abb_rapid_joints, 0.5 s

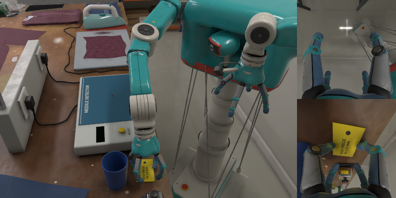R joints 86 11 -88 37 -79 57 126, 624 -3 23, 21 25 -94, -11 97 24, 65, tips 0 -42 122, 39 0 123, 0 36 122, -36 0 122. L joints 105 57 -82 116 -69 84 -11, 378 148 219, 0 0 -100, 0 -100 0, 126, tips 0 73 123, 73 0 123, 0 -73 123, -73 0 123. Torso joints 478. Camera 1016 271 672, -65 -46 -61, -59 81 2
T_ROB_R: MoveAbsJ [86.0,11.0,-88.0,37.3,-79.0,56.8,126.1], vmax, fine, tool0;
T_ROB_R: g_MoveTo 64.6;
T_ROB_R: Set_thumb [0.0,-42.3,122.4];
T_ROB_R: Set_index [39.3,0.0,122.8];
T_ROB_R: Set_middle [0.0,35.6,122.3];
T_ROB_R: Set_ring [-35.8,0.0,122.3];
T_ROB_L: MoveAbsJ [104.5,57.1,-81.6,115.6,-69.4,83.8,-11.5], vmax, fine, tool0;
T_ROB_L: g_MoveTo 126.1;
T_ROB_L: Set_thumb [0.0,72.7,123.1];
T_ROB_L: Set_index [72.8,0.0,123.1];
T_ROB_L: Set_middle [0.0,-72.8,123.1];
T_ROB_L: Set_ring [-72.8,0.0,123.1];
Set_torso [478.1];

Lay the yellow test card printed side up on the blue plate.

T_ROB_R: MoveAbsJ [85.8,10.9,-87.9,37.2,-79.0,56.6,125.9], vmax, fine, tool0;
T_ROB_R: g_MoveTo 87.3;
T_ROB_R: Set_thumb [0.0,-51.9,123.5];
T_ROB_R: Set_index [49.8,0.0,123.2];
T_ROB_R: Set_middle [0.0,48.3,123.2];
T_ROB_R: Set_ring [-48.5,0.0,123.2];
T_ROB_L: MoveAbsJ [104.5,57.0,-81.6,115.5,-69.4,83.8,-11.5], vmax, fine, tool0;
